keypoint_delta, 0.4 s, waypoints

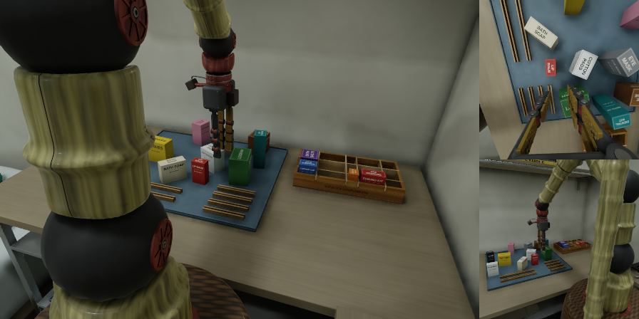R -45 388 767, 1 100 0, 37 -1 93, 38. Base. Camera 515, 1 49 87, 100 -1 0

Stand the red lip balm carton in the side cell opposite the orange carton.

R440503506495499501497500500 B500500500
